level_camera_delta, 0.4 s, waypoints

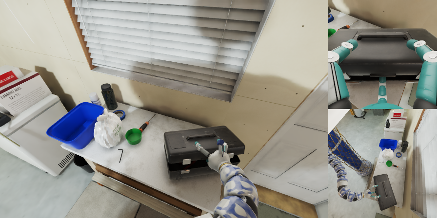R 217 616 369, -11 51 86, 89 43 -14, 114, tips 0 -64 146, 55 32 147, -58 34 147. Camera 864, 0 69 73, 100 0 0

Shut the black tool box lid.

R503558479504500501497i500500500m505497500
